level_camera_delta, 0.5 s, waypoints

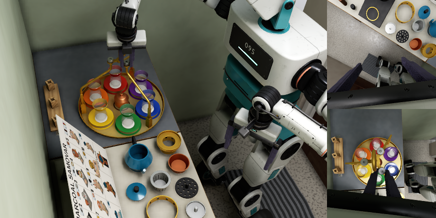R -79 1079 1125, -2 97 23, 99 -1 11, 22. L 318 1094 749, 0 100 0, -83 0 55, 128. Base. Camera 1352, 4 76 65, 100 -5 0

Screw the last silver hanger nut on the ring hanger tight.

R503500502500449500515 L500500500 B500500500
